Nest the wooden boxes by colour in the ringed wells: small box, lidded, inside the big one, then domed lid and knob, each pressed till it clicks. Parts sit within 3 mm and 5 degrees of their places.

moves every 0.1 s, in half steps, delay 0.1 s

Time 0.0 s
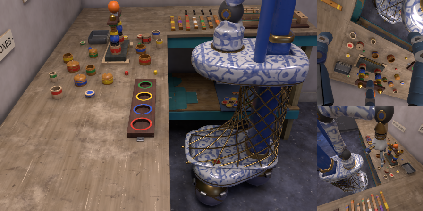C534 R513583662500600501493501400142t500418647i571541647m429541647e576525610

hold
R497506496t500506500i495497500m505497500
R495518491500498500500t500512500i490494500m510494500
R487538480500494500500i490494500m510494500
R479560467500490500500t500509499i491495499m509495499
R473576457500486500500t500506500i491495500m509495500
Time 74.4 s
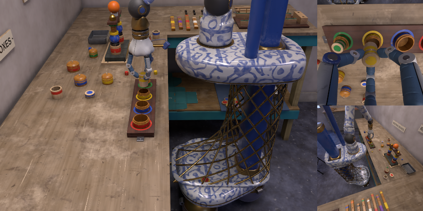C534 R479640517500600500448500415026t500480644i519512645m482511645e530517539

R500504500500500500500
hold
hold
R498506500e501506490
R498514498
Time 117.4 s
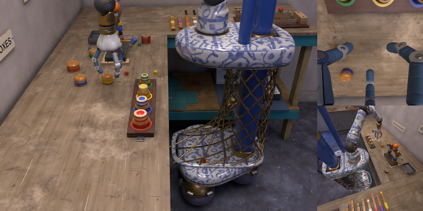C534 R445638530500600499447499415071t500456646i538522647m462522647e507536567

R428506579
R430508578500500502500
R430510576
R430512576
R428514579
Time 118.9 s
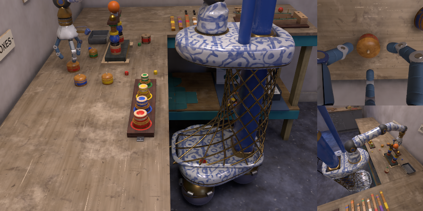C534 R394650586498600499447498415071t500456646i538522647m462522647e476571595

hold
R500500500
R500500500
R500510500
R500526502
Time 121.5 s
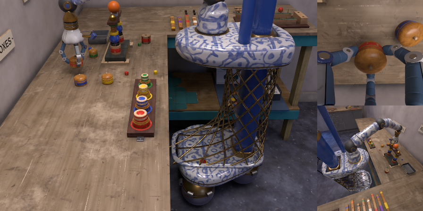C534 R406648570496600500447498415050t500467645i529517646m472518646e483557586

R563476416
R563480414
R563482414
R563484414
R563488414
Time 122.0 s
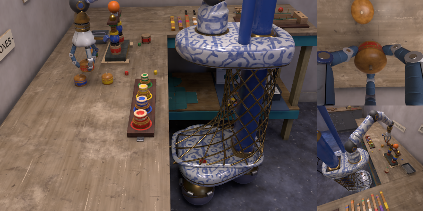C534 R423643546496600499447498415050t500467645i529517646m472518646e494546574

R563490414m543472467
R563490414500500498500
R565492412
R563494414
R563496414
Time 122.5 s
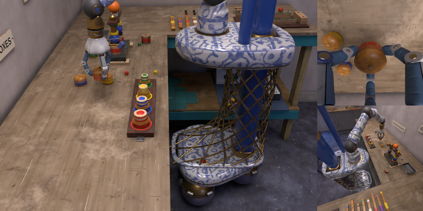C534 R439641524497600500447498415050t500467645i529517646m472517646e502543565

R565496412
R565496412
R563498412
R563500414
R563502414
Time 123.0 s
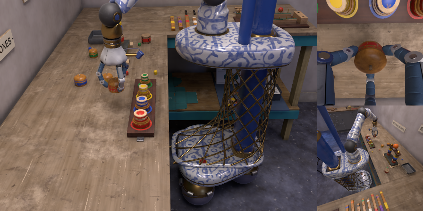C534 R458640497497600500447498415050t500467645i529517646m472517646e513547552

R563502414
R561504415500500500500
R557506421
R552508430
R537510450
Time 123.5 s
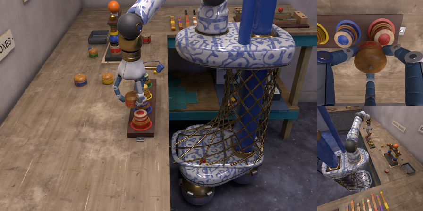C534 R474642475497600500447499415050t500467645i529517646m472517646e520559541

R521510469
R509506487
hold
hold
hold
hold
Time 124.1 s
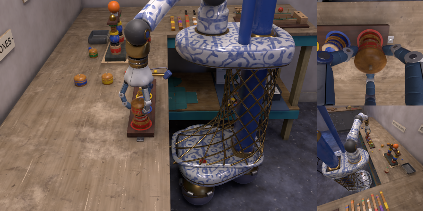C534 R477643471497600500447498415050t500467645i529517646m472517646e521563539

R500498502
hold
R500498502
hold
Rt500537481m543471466
hold
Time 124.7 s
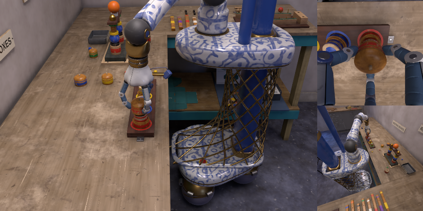C534 R477643471497600500447498415050t500467645i529517646m472517646e521562539

hold
R500506500
R500516500
R500524500
R500526500
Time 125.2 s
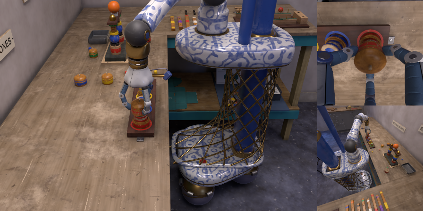C534 R477645471497600500447498415050t500467645i528517646m471517646e520563539

R500526500
R500522500
R500518500
R500514502
R500514502
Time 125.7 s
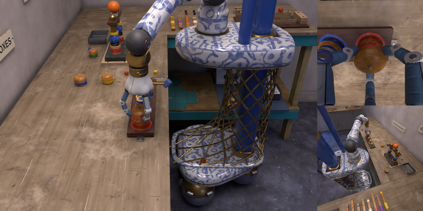C534 R477652471497600500447498415050t500467645i528517646m471517646e520566538

R500514500
R500518500
R500522500
R500522500m545475467
R500524500
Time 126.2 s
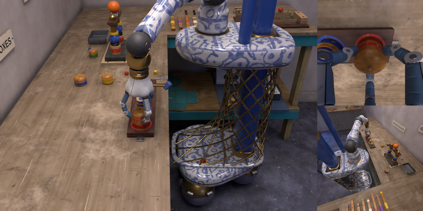C534 R477653471497600499447498415050t500467645i528517645m471516645e520567537

hold
hold
R498512502
R500500502e506496497
R500494502
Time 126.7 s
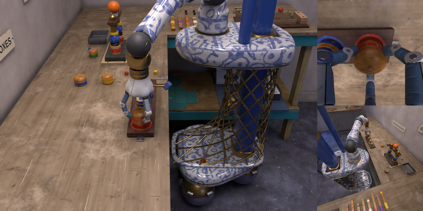C534 R477653471497600499447498415050t500467645i528517645m472517646e520567537

R500488502
R500486500
hold
hold
hold
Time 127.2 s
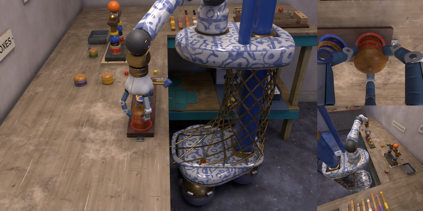C534 R477651471497600500447498415050t500467645i528516645m472517646e521566537

R500506500
R502512500t500529487i464480479m536478478
R502510500t500511497i486492496m514492496
Rt500499500i500500501m500500501
Rt500499500i501500500m500501500
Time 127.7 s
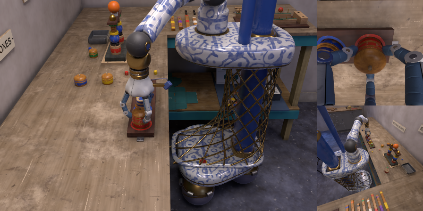C534 R477652471497600499447498415052t500466646i529517646m471518646e521566537

R500502500t500499500i501500500m499501500
Rt500499499i501501499m499501499
Rt500495500i505503500m495503500
Rt500492501i507504500m493503500
hold
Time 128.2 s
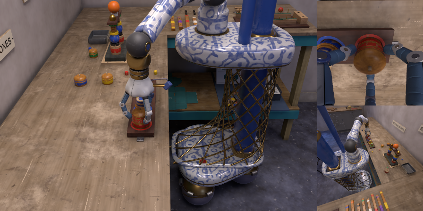C534 R477653471497600500447498415063t500460646i534520646m466521646e521567537

Rt500497501m497501500
R500496500t500498500i503501500m498501500
R500482500t500499500i502501501
R500466502
R498444504
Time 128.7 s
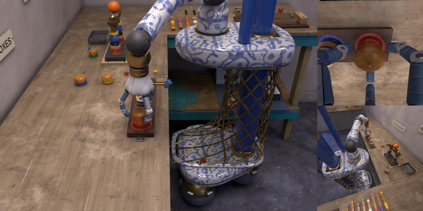C534 R477649471497600499447498415073t500456646i539522647m462522646e521564538

R491428509t500503500i497499500m502498500
R473434531t500505499i494497499m506496499
R454450556t500516497i480488495m520488495
R440466571t500503500i495497500m504497500
R435482580t500497501i503502501m496502501
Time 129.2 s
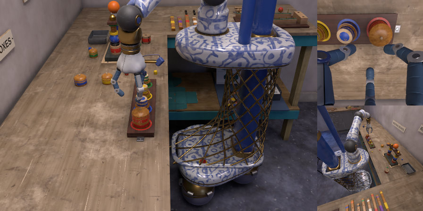C534 R470634479497600499447498415050t500465645i528516645m473516644e519554543

R429494585502500498500
R429502585
R431508582
R431508582
R429512583500500500500i501500500
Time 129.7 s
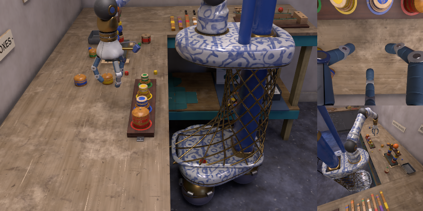C534 R449634505498600500447499415065t500459646i535520647m465520646e508546556

R429516583
R431518582e463510528
R431520582e463516528
R431522580500500500500e459522533
R431524582e455526533
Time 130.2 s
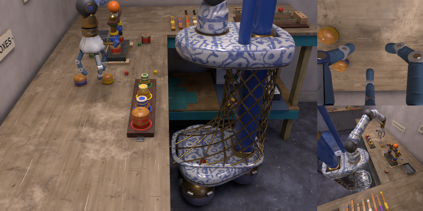C534 R429640528499600500447499415065t500459646i535520647m465520646e497550566

R431528582
R433528580500500500500
R440528571
R445530565
R461524545
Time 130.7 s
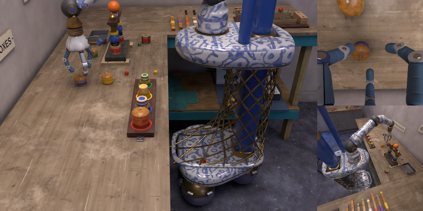C534 R413647547500600500447500415065t500459646i535520647m465520646e487558574

R479518525
R493510511
hold
R500498500
R500498498
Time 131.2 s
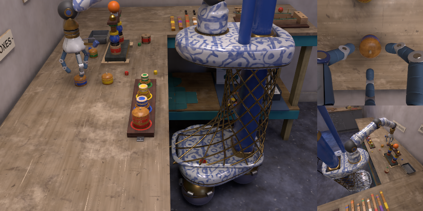C534 R409650553499600500447499415065t500459646i535520647m465520646e483563577

hold
R500502500
R500518500
R500536500
R500542500
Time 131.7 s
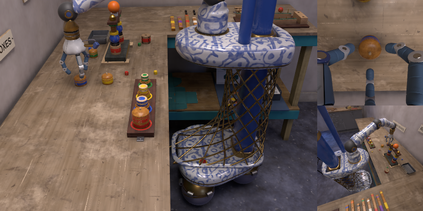C534 R409654552499600500447500415065t500459646i535520647m465520646e483566577

R500540500
R500530500
R500520500
R500510500
hold
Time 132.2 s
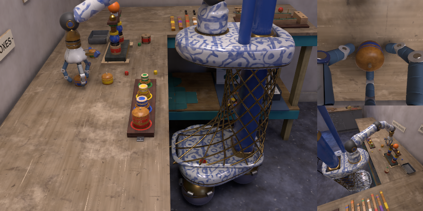C534 R409662552499600500447500415065t500459646i535520647m465520646e482570577

R502500500500500498500
R500498500t500502500i498499500m502499500
Rt500508500i493496500m507496500
Rt500512500i490494500m510494500
Rt500504499i495497499m505497499
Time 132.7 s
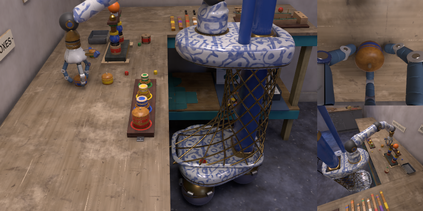C534 R409662552500600500447500415057t500464646i532518647m468518646e481571577

Rt500517495i479488492m521488492
Rt500529486i463479477m536480478
R502498500t500539478i455474465m545475466
R508488495
R515474486t500536480
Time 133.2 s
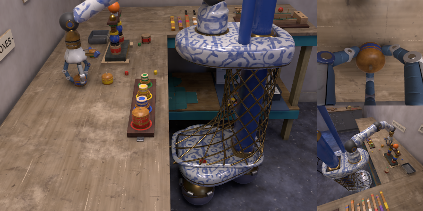C534 R409661552500600500447500415045t500470645i527515646m474515645e481571577

R535464470500498500500
R555458454502496500500
R570458442502494500500
R576464439500494500500
R575470437500494500500
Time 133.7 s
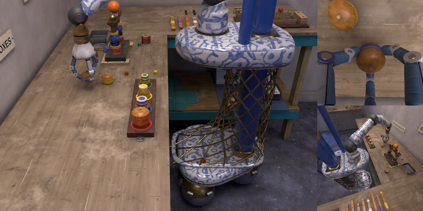C534 R423651540499600500450500413045t500471645i527515646m474515645e489557571

R577470435
R577474435500496498500
R577476435500494498500
R577480435500494498500e547476469
R579480435500494498500
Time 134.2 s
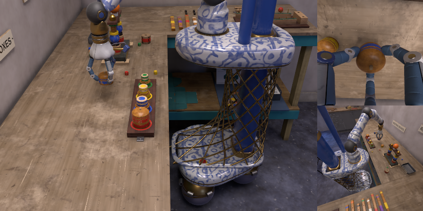C534 R446644520499600500455500411045t500471645i527515646m474515645e506543562

R577482435502494498500
R577486435502494500500
R577490433500494500500i455476465
R579492433500494498500
R572498440500494498500
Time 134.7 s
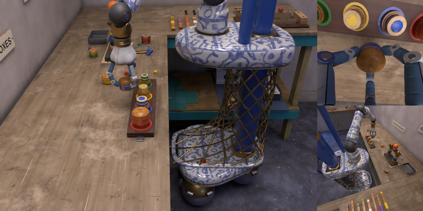C534 R468640502500600501460500408045t500471645i527516646m473515645e517540554

R561506449
R542512465500498500500
R522514481
R507510493498498500500
hold
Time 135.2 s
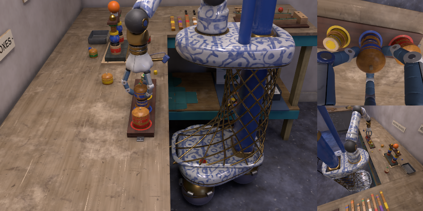C534 R478643493500600501463501407045t500471645i527516646m473515645e521542550

hold
R500506502498500500500
R500516504
R500522504498500500500
R498526502
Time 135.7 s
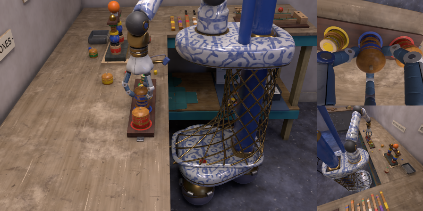C534 R478645493500600499463499407045t500471645i527516646m473515645e521542550

R498526500
R500522500
R500518500
R500514502
R500512502
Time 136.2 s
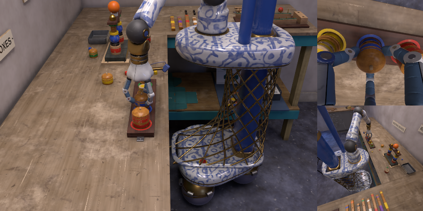C534 R478652493500600499463499407045t500471645i527516646m473515645e520545549

R500514500
R500516500
R500520500
R500522500
R500524500i456474467m543475467
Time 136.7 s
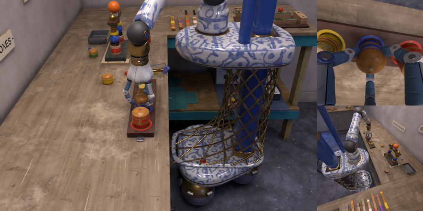C534 R478653493499600498463498407045t500471644i527516645m473515645e519545548

hold
R500520500
R500510500
R500500502
R500492502
R500486500
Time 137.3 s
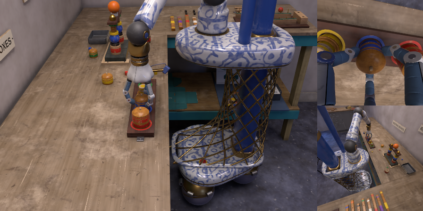C534 R478653493500600499463499407045t500471645i527516645m473514645e519545549

R500486500
hold
hold
hold
R500506500
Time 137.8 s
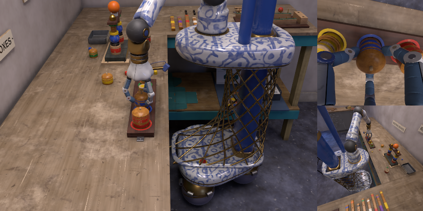C534 R478651493500600499463499407045t500471645i527516645m473514645e520544549

R502514500t500527487i464479478m536480478
Rt500510497i486492495m514492495
Rt500499500i500500501m500500501
R500500500t500499500i501501500m499501500
Rt500499500i501501500m499501500
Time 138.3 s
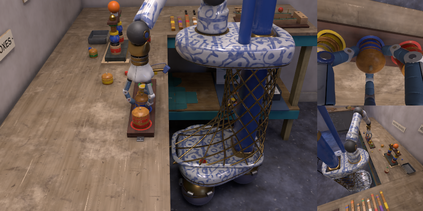C534 R478653493500600499463498407049t500469645i528516646m471515646e519545548

Rt500499499i501501499m499501499
Rt500495500i505503500m496503500
Rt500492501i506503500m494504500
Rm495504501
Rt500496501
R500498500t500497501i502501501m498502501
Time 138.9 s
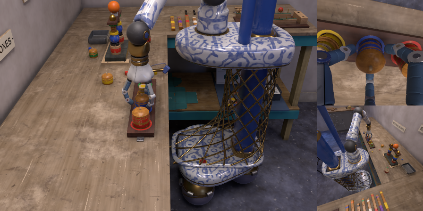C534 R478653493500600499463499407063t500461646i534520646m466519646e519545548

R500486500m499501500
R500468500
R499444506
R491424513t500503500i497499500m503499500e514464521
R479424531500504500500t500508498i490495498m510495498
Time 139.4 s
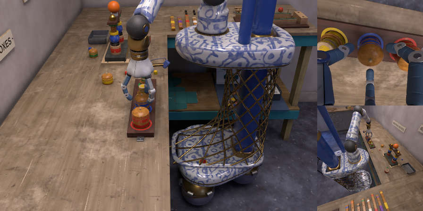C534 R478646494500600498463498407067t500458647i536521647m464521647e521541551

R467438550502506500500t500502500i498499500m502499500
R453460568502506498500t500509498i489493497m511494497
R446480579502506498500t500498501i503501501m497502501
R445496583500506500500
R443508585500508500500
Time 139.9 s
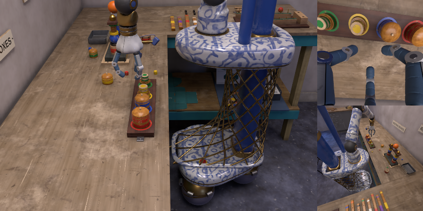C534 R466631511500600499458499409052t500465646i529517646m471517646e518531563

R445518585502508500500
R446522579502506500500m499500500
R446528579502506500500
R446532579500506500500
R448536578500506502500
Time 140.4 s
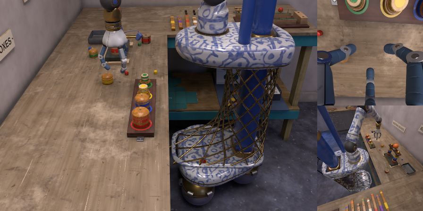C534 R453637532500600499453500412060t500462647i533519647m467519647e511531569

R450540578502506502500
R457540567502506500500
R462538555500506500500
R474530537
R486520522e490512497
